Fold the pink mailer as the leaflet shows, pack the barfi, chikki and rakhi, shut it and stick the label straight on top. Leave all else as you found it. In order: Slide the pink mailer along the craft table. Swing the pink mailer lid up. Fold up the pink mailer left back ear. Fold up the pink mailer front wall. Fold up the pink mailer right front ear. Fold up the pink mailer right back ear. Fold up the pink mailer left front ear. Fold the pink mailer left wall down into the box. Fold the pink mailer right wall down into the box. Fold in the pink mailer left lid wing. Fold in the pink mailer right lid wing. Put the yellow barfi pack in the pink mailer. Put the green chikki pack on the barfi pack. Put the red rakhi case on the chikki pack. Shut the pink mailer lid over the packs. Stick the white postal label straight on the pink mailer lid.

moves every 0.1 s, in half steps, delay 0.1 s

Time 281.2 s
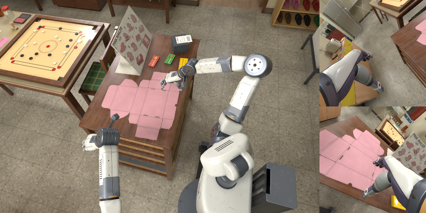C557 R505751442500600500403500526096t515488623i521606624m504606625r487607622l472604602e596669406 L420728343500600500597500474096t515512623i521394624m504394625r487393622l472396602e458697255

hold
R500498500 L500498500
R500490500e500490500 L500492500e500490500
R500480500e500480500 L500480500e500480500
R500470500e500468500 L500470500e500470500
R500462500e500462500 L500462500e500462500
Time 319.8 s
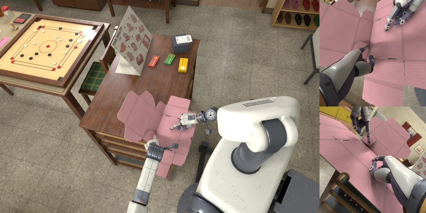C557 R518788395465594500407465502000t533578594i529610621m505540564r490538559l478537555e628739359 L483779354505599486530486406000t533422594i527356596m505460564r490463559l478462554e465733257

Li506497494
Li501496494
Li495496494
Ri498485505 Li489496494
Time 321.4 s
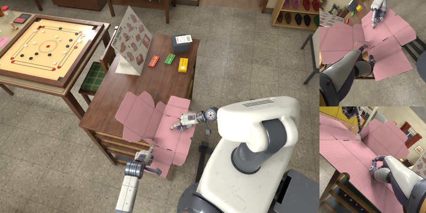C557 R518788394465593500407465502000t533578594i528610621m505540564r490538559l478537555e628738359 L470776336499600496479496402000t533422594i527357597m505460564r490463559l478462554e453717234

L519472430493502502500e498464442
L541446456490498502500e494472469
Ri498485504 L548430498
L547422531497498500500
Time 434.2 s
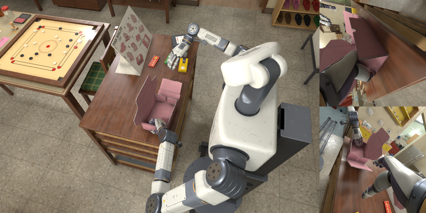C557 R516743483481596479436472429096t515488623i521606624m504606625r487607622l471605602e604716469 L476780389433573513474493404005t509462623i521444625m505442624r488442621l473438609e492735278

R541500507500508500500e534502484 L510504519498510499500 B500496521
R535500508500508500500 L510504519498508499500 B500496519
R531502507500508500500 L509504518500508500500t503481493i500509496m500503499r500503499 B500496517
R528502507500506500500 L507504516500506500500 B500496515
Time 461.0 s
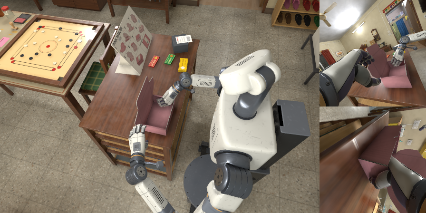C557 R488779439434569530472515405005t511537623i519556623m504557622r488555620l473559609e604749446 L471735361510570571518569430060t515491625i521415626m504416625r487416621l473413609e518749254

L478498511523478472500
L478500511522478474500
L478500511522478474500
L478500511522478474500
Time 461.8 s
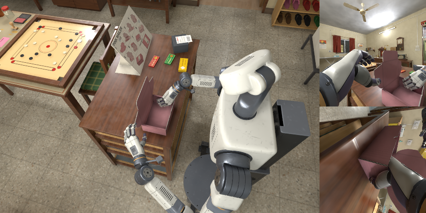C557 R488779439434569530472515405005t511537623i519556623m504557622r488555620l473559609e604749446 L463732365505539592564570467061t515491625i521415626m504416625r487415621l473413609e533759263

L480500512522478474500
L480500512522478474500
L483498512520480475500
L488500508514486483500
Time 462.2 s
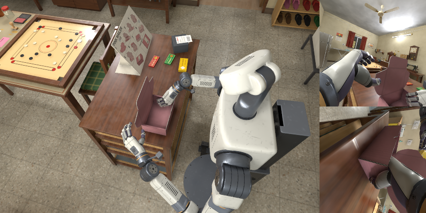C557 R488779439434569530472515405005t511537623i519556623m504557622r488555620l473559609e604749446 L459731368496524597579560488061t515491625i521415626m504416625r487415621l473413609e539763269

hold
hold
hold
L502502533
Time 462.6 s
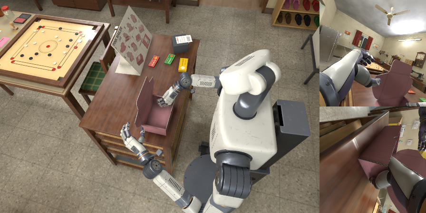C557 R488779439434569530472515405005t511537623i519556623m504557622r488555620l473559609e604749446 L458731368493520598583556494061t515491625i521415626m504416625r487415621l473413609e541764272

L509502564498498499500e505516561
L514502584e503516572
R498516499 L514502584500496500500e504510568
L513502583
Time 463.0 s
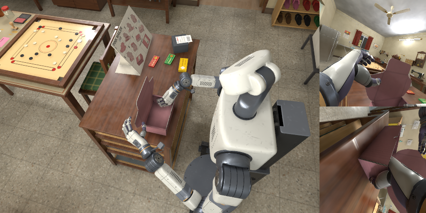C557 R488779439434569530472515405005t511537623i519556623m504557622r488555620l473559609e604749446 L460731378492521598583556495061t515491625i521415626m504416625r487415621l473413609e541766281

L512502577499498502500
L507500560498500512500
L501500540498504522500
L494498521497506532500
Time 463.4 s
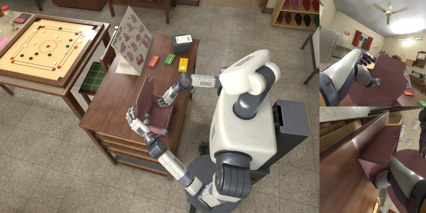C557 R488779439434569530472515405005t511537623i519557623m504557622r488555620l473559609e604749446 L463731394490520597580560495061t515491625i521415626m504416625r487415621l473413609e538766291

L491498511497508536500
L489498507495508537500
L488500505495508537500
L491500505497508536500
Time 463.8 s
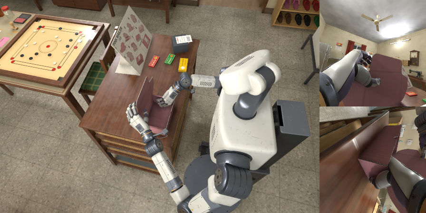C557 R488779439434569531472515405005t511537623i519556623m504557622r488555620l473559609e604749446 L462730397490521597562578490061t515491625i521415626m504416625r487415621l473413609e513755275

L493500505495508537500
L499500504497508539500
L502500504497510539500
L502502504495510537500
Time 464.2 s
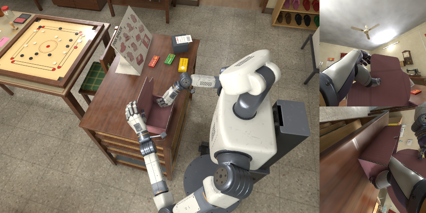C557 R488779439434569530472515405005t511537623i519556623m504557622r488555620l473559609e604749446 L461730397489520597542589486061t515491625i521415626m504416625r487415621l473413609e501745270

L503500505495510537500i500500499
L506502505495508537500t499499500i500501499
L509506505497508539500t497499500
L509508505496508540500t495500499
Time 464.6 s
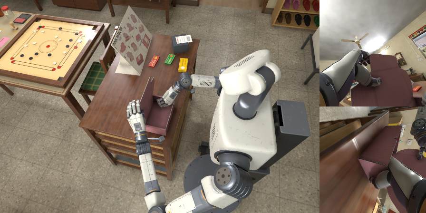C557 R488779439434569531472515405005t511537623i519557623m504557622r488555620l473559609e604749446 L463729397490520597514597481060t520491625i520415625m504416625r487415621l473413609e491735269

L509508505496508540500t493500499
L509512505494508539500t490501499
R500518500 L509516505494508542500t488502500i502502501
L509520508494506542500t486503500i502503501
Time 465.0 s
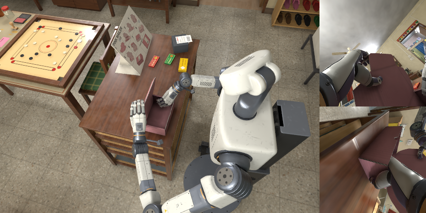C557 R488779439434569531471515405005t511537623i519557623m504557622r488555620l473559609e604749446 L465730397491520598491597479059t522489624i520414625m504416625r487415621l473413609e488731270

L509524508494506542500t485504500
L512532507495504535500t486505499
L512540507496504527500t488508499i502502500
L511548506497502516500t489509499e500506510
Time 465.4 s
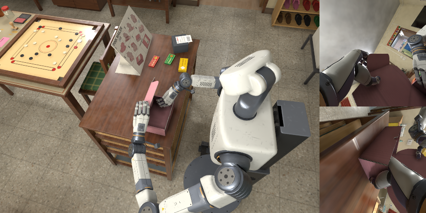C557 R488779439434569531471515406005t511537623i519557623m504557622r488555620l473559609e604750446 L469734397491520597463590478055t515485624i520414625m504416625r487415621l473413609e485727271

L505550507t491510499
L499538507t493510499i503506501
Lt496509499i502507501
Lt497508499i502508500
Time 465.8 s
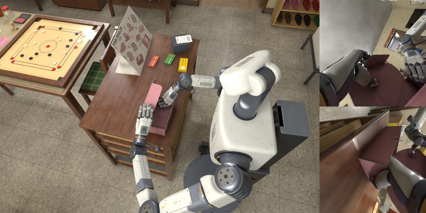C557 R488779439434569531471515406005t511537623i519557623m504557622r488555620l473559609e604750446 L471740397491520598459589478062t510490624i522412625m504415625r487415621l473413609e485729272

L495510506t499507499i501508500
Lt503498501i500502500r500503500l500504500
Lt504490500i499503500m500502499
Lt504483500i499506500m500504500
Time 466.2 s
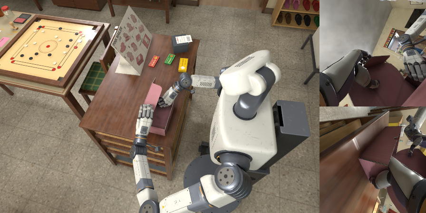C557 R488779439434569531471515406005t511537623i519557623m504557622r488555620l473559609e604750446 L471741397491520597459588478064t511493624i522412625m504415625r487417621l473415609e485729272

Lt504480498i499510500m500506499
Lt501506500i500504500m500501500r500497500l500497500
L496504505m501500500
L497484503498498496500l500497500
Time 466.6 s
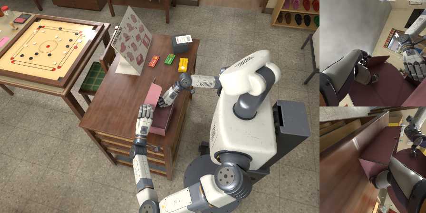C557 R488779439434569531471515406005t511537623i519557623m504557622r488555620l473559609e604750446 L471741397491520598458588478051t515481624i521414625m503415625r487417621l473415609e485729272

L502462501500496490500i501504500
L502452494502494481500i501505500
L498454480503494474500
L489468450502496476500i500503500
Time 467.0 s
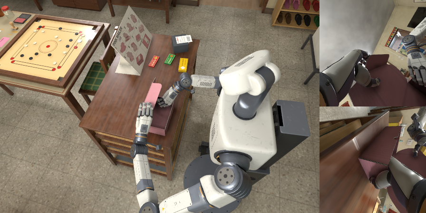C557 R488779439434569531471515405005t511537623i519557623m504557622r488555620l473559609e604750446 L471734396490520597466591477060t514490624i521416625m504415625r487415621l473413609e486728267

L482482421501496483500
L476496403501496486500i499500500
L472500402501496483500i500499500e526470423
L467504408500498482500i500498500e523464431
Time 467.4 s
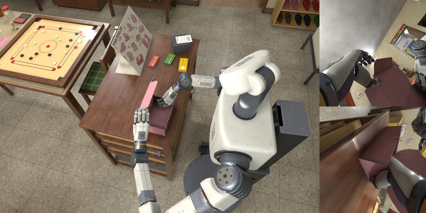C557 R488779439434569531471515405005t511537623i519557623m504557622r488555620l473559609e604750446 L469730383490521597477595477059t515491624i521418625m504415625r487415621l473413609e490725256

L466508418494500482500
L464520440483504486500
L462530461471508492500
L461536476465512495500
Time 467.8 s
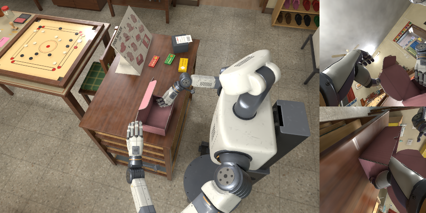C557 R488779439434569531471515406005t511537623i519557623m504557622r488555620l473559609e604749445 L463732366492526596489596473060t515491624i521416625m504415625r487415621l473413609e493718244

L459538477463512495500
L461536476463512495500
L461536476461512494500
L462536477463512495500
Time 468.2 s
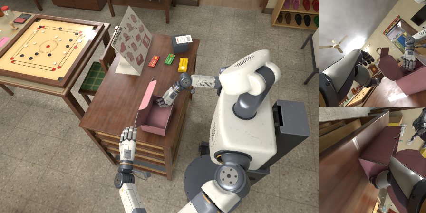C557 R488779439434569531471515406005t511537623i519557623m504557622r488555620l473559609e604749445 L455741359502552586489585449060t515491624i521416625m504415625r487415621l473413609e487704244

L462536477461512497500
L464538478463512495500
L462534480464510494500
L475524487475508495500
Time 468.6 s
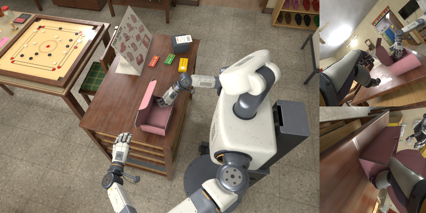C557 R488779439434569531471515406005t511537623i519557623m504557622r488555620l473559609e604749445 L449748354509569572487572432060t515491624i521416625m504415625r487415621l473413609e483696248

hold
hold
hold
hold
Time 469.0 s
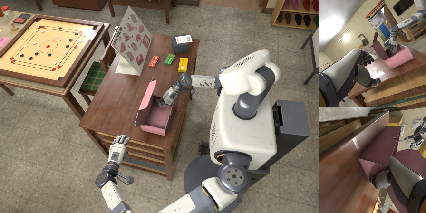C557 R488779439434569531471515406005t511537623i519557623m504557622r488555620l473559609e604749445 L446751352513576563486565425060t515491624i521416625m504415625r487415621l473413609e480693251

hold
Lt505498501i500496500m500499500
Lt531481499i501484498m499488502r500496501l500499500
Lt552457486i503463490m499464498r499482499l497493498
Lt550436468i504453479m500445486r497461492l493482492
Lt520428455i504462478m501451481r496454484l490474485
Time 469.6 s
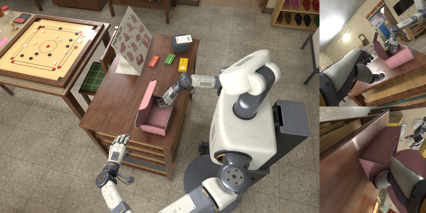C557 R488779439434569531471515405005t511537623i519557623m504557622r488555620l473559609e604749445 L446751352513576563486565425059t556465620i523390621m504392626r486404622l471409608e480693251

Lt490442461i503478483m501471483r497464482l490472478
Lt482466476i502489490m500487490r499483488l494481483
Lt488488493i501496497m500497496
Lt497503505i501507506m500523514r500509506l499499499
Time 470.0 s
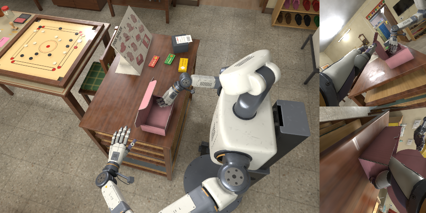C557 R488779439434569531471515405005t511537623i519557623m504557622r488555620l473559609e604749445 L446751352513576563486565425029t562400576i526359600m504352608r483362605l461380588e480693251

Lt494512514i502517515m500580514r502551518l502523516
Lt486518517i502524518m501605475r506593493l511567513
Lt476519514i502519513m501581446r507588454l517582480
Lt480514508r507549439l514560456
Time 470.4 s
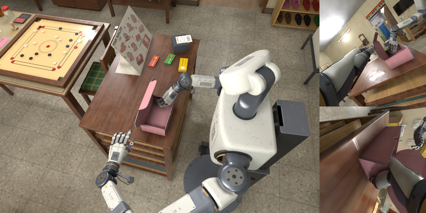C557 R488779439434569531471515405005t511537623i519557623m504557622r488555620l473559609e604749445 L446751352513576563486565425000t552408588i529373612m504428620r483413621l464404603e480693251

Lt489508503i500510504r503511459l508521456
Lt497502500m500500493r499500489l503501479
Lt500502501m500499494r500500496l501499493
L480508512493504502500t500501500
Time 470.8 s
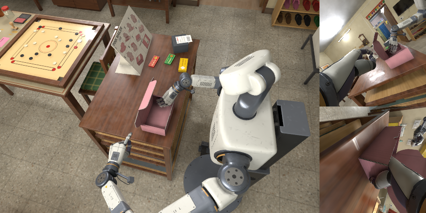C557 R488779439434569531471515405005t511537623i519557623m504557622r488555620l473559609e604749445 L446751352513576563486565425000t533421595i529389621m505461569r491463561l478463557e480693251

L452518530479512506500t500501500l500499499
L441522550474516507500
L457522563475512505500e460480599
L488520565485506503500e474486577
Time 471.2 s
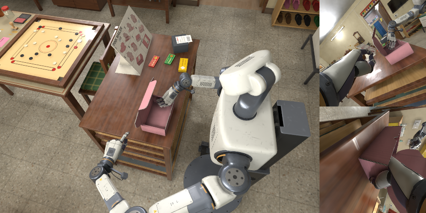C557 R488779439434569531471515405005t511537623i519557623m504557622r488555620l473559609e604750445 L438754358515584552478554419000t533422595i529390621m505460564r490463559l478462554e473690267

L512514567e486498548
L528510557496500502500
L538506536496498502500
L546502510493498502500
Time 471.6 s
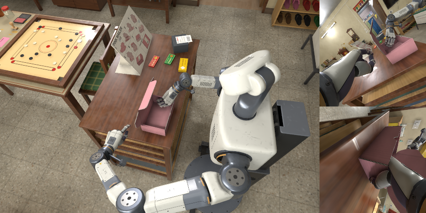C557 R488779439434569531471515405005t511537623i519557623m504557622r488555620l473559609e604750446 L441757370514587547475549417000t533422595i529390621m505460564r490463559l478462554e471689274

R500516500 L555500486490496502500
L562498478490492502500
L565504483493490502500
L568508499494486501500
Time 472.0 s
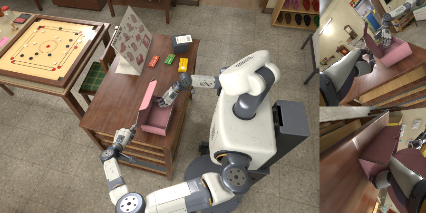C557 R488779439434569531471515405005t511538622i519557623m504557622r488556620l473559609e604750446 L451756368511590543477544413000t533422595i529390621m505460564r490463559l478462554e472684267

L568512512497480500500i501500501
L563512523498472499500
L556510533500466500500i503498500
R500518503 L546504538500462500500i503498499
